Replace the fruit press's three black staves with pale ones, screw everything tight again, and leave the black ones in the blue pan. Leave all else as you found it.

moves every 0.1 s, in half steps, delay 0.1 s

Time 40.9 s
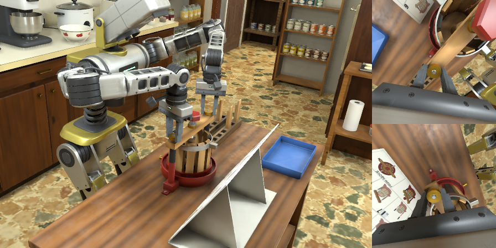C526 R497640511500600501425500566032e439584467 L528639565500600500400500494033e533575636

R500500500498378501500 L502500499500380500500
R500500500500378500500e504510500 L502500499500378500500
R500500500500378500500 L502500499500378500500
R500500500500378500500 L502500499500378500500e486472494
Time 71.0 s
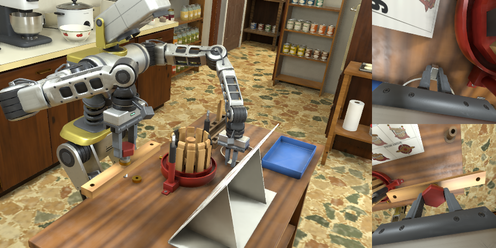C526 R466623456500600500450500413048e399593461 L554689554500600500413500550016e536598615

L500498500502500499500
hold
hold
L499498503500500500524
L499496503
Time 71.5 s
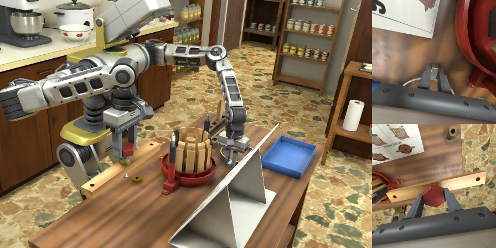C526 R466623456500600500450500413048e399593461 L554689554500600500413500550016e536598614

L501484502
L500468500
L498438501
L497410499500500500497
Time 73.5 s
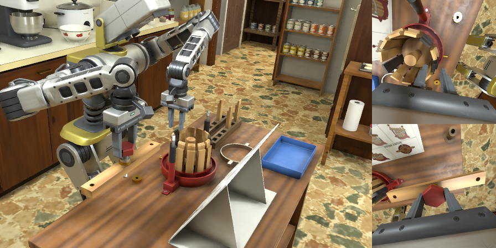C526 R466623456500600500450500413048e399593461 L499650546500600500413500550031e522565607

L500514500
hold
hold
hold
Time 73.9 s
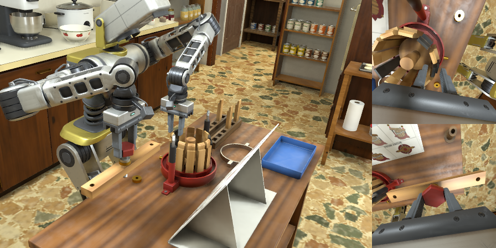C526 R466623456500600500450500413048e399593461 L498653546500600500413500550031e523565606

L500502500500500500489
L499504498500500500469
hold
L500502500
hold
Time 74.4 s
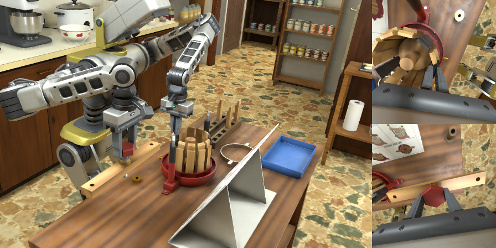C526 R466623456500600500450500413048e399593461 L498653546500600500413500550008e522566605

L500500500
L500488500
L500470500
L500438500
L500412500
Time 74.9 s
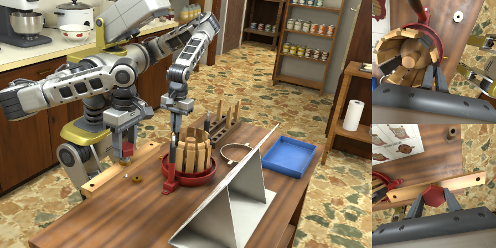C526 R466623456500600500450500413048e399593461 L498646546500600500413500550008e522563608

L500390500
L500380500e477458530
L501384502e475460526
L504396503e479470520
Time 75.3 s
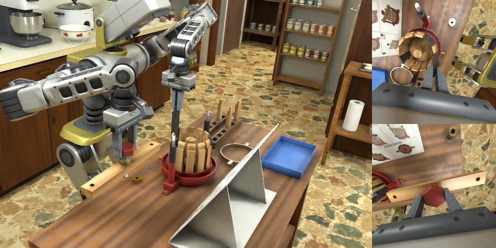C526 R466623456500600500450500413048e399593461 L499625546500600500413500550008e519557613

L521422505498496501500
L544450511496490502500
L575478520493478504500
L601498525488468506500
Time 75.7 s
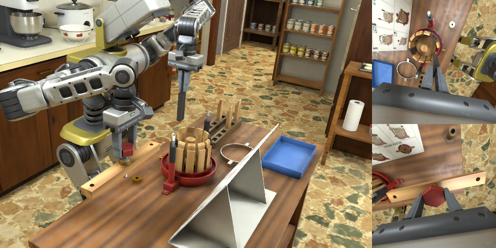C526 R466623456500600500450500413048e399593461 L505610547499600498411500545008e517553619

L616516528483458506500
L618526529482454505500e528530562
L618530527481452503500e520528557
L619532526480452501500e518530552
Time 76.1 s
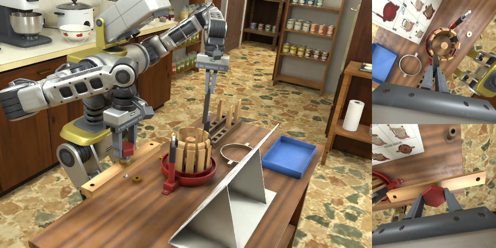C526 R466623456500600500450500413048e399593461 L530614553497599485401500516008e524559632

L619532526481452498500
L622528527480452497500
L622526527479454495500
L623526529481454494500
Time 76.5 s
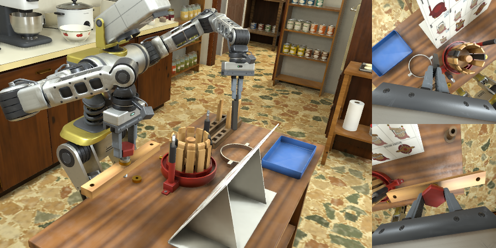C526 R466623456500600500450500413048e399593461 L556620559506596471402500480008e527566642

L623526529482452491500
L625526528482452491500
L625524528483452489500e511520499
L626528530484452486500e511518490
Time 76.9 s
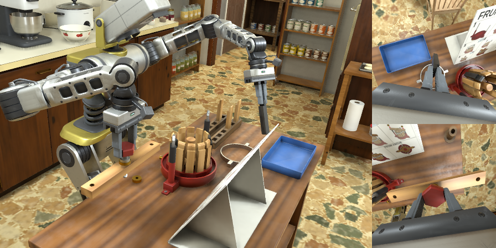C526 R466623456500600500450500413048e399593461 L582626565522590463415500447008e530573646

L620538528484452486500e516534487
L613552527485454485500e520546483
L595572523488458486500e520548478
L572588517491466487500e520554478
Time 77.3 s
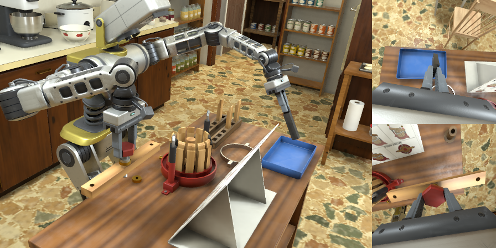C526 R466623456500600500450500413048e399593461 L608636571543583466438500421008e534580643

L542600508495480491500
L516598501497492495500
L502576499499498498500
L498548496
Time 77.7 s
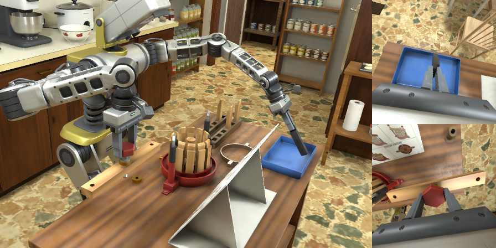C526 R466623456500600500450500413048e399593461 L615656574552580469449500414008e537591639

L498522496
hold
hold
hold
L498508501
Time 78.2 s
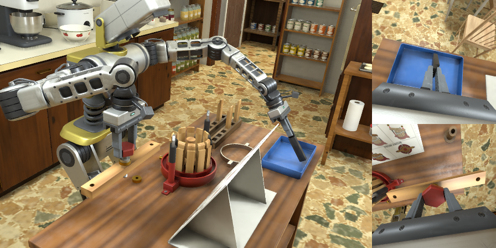C526 R466623456500600500450500413048e399593461 L615661573552580469449500414008e538594638

L495518503
L488524508502500504500
L481526515504500507500
L473532518508500512500
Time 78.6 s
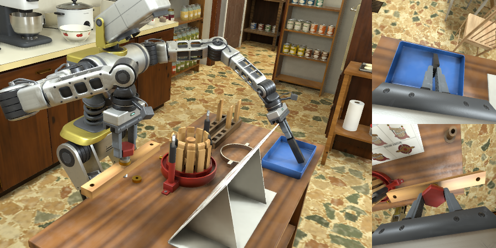C526 R466623456500600500450500413048e399593461 L614664574551580469449500414008e538595639

L468542521511500517500
L470550520512500519500
L475556517513500520500
L483560511513500520500
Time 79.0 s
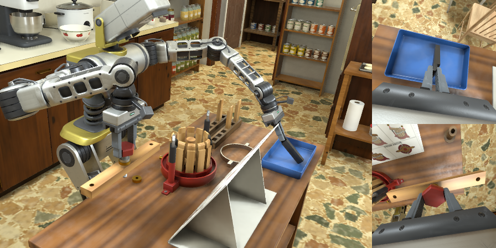C526 R466623456500600500450500413048e399593461 L609670577545585473449500414009e538596640

L488558506512500519500
L493554504511500517500
L496548502510500515500
L498536501506500512500
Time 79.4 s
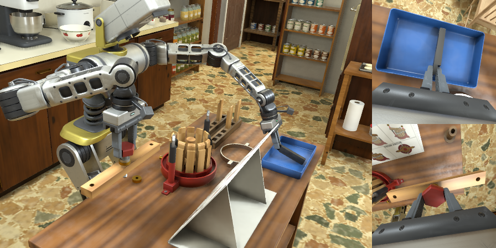C526 R466623456500600500450500413048e399593461 L606680578535591479449500414009e538602635

L500524500505500509500
L500514500
L497508499
hold
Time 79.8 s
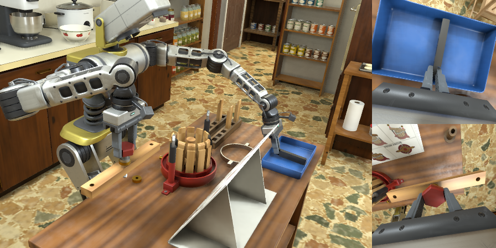C526 R466623456500600500450500413048e399593461 L607685579531593482449500414008e539606631

hold
L497502499502500504518
L498500501
L498488501
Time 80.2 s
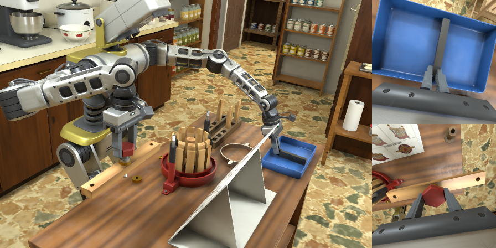C526 R466623456500600500450500413048e399593461 L607685578530594482449500414024e539606631

L498468501
L498438501501502502500
L495416503501508502500
L481404515505530504500
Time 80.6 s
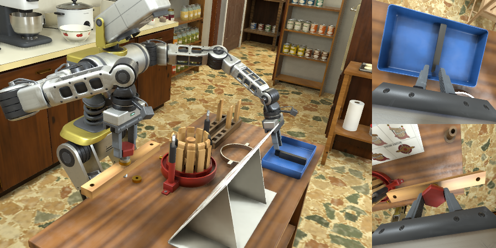C526 R466623456500600500450500413048e399593461 L606674579529594482447500415026e538600634

L463404533509554509503
L442414553511570512500
L424430571514578513500
L414446583516582510500
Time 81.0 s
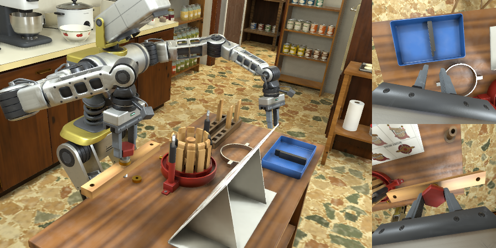C526 R466623456500600500450500413048e399593461 L595655589513597480414501448029e536591649

L410456587517584507500
L407466591519582506500
L409474594520582503500e455490584
L411484593521582501500
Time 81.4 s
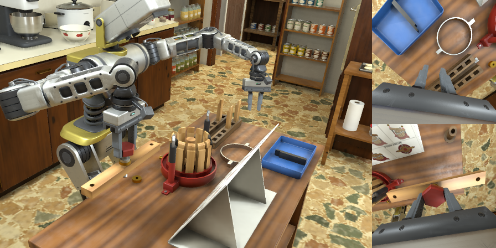C526 R466623456500600500450500413048e399593461 L578648605501599488400501499029e530589663

L415494589518576500500
L431512572512558498500
L451532553508536498500
L473548530504518500500
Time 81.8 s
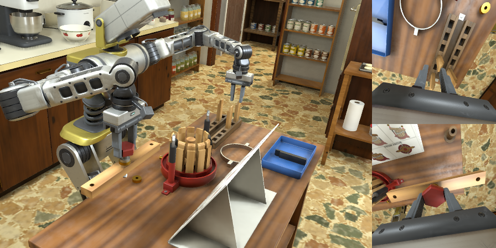C526 R466623457500600500450500413048e399593461 L562648622500600498411501546029e520591679

L489554510
L498544501
L500530500
L500514500
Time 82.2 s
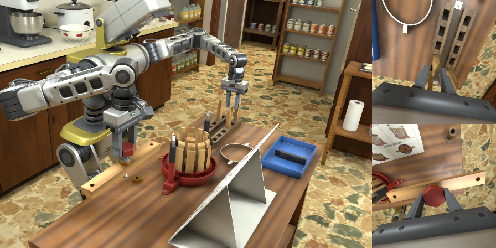C526 R466623456500600500450500413048e399593461 L560658624500600500413500550029e518595683

hold
hold
L498502501
L498506501500500500491
L498506501
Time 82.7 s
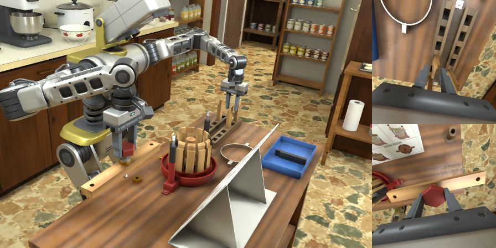C526 R466623456500600500450500413048e399593461 L560659624500600500413500550028e518595683

hold
hold
L500500500500500500480
hold
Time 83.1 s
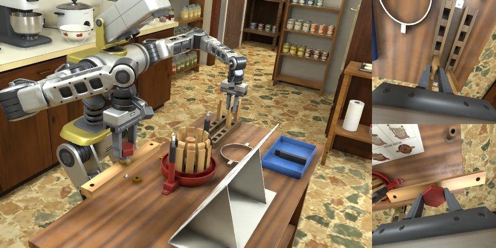C526 R466623456500600500450500413048e399593461 L559660624500600500413500550008e518596683

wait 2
L501498502
L499486503
L498468501
L496442497
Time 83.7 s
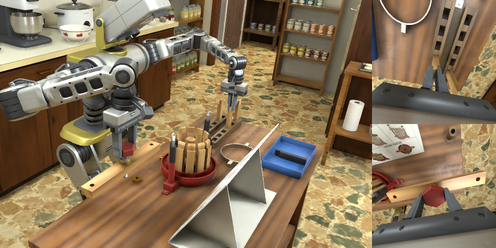C526 R466623456500600500450500413048e399593461 L559658625500600500413500550008e517595683

L493422490e500476496
L476414467e506466486
L455420442e512458476
L436434420e521458462
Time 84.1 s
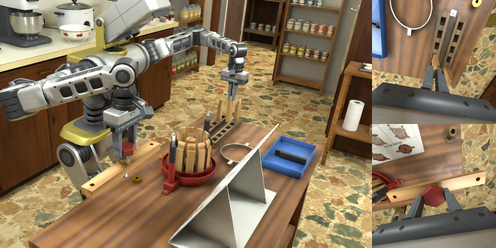C526 R466623457500600500450500413048e399593461 L557644621500600500413500550008e518591682

L428448409e526456450
L424458402e528452441
L424462400e527448430
L422464401e523448423
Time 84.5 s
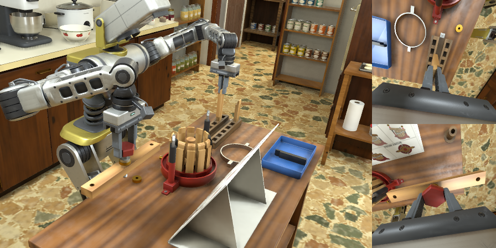C526 R466623456500600500450500413048e399593461 L541630600500600500413500550008e524578668

L422464401e518446412
L424462400e512448406
L424462400e505450401
L424464400e496450396
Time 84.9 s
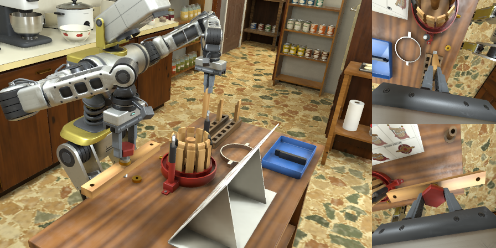C526 R466623456500600500450500413048e399593461 L526624581500600501413500550008e527570653

L424464400e486454395
L424466400e478460392
L425474403e473468395
L435492419
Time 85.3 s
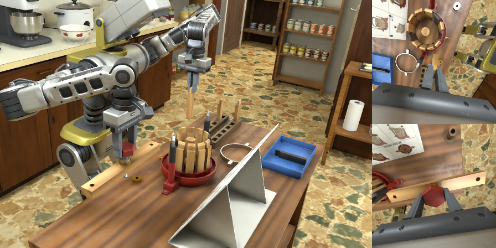C526 R466623456500600500450500413048e399593461 L509616560500600501413500550008e524560630

L453510439
L474524466
L492530488
L500520500
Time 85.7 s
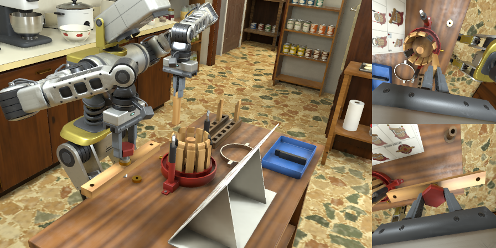C526 R466623456500600500450500413048e399593461 L498618546500600500413500550008e521558615

hold
hold
L500510500
L499522498
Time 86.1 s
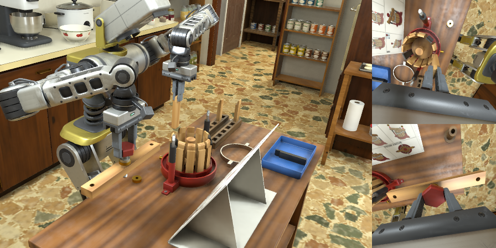C526 R466623456500600500450500413048e399593461 L499620546500600500413500550008e521558615

L499544498
L499564498
L500576500e510522484
L501578502
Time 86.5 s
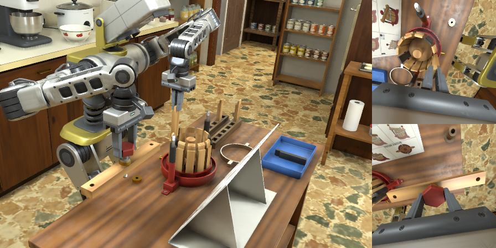C526 R466623456500600500450500413048e399593461 L498631545500600500413500550008e523562612

L498572501
L498564501
L500548500
L501534502
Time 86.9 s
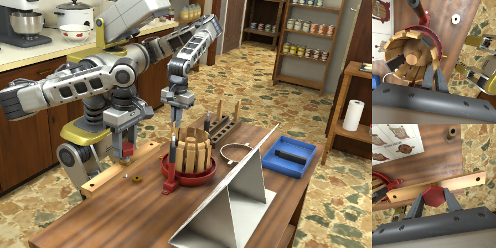C526 R466623456500600500450500413048e399593461 L498646546500600500413500550008e525567609

L500524500
L500522500
L500520500
L500520500
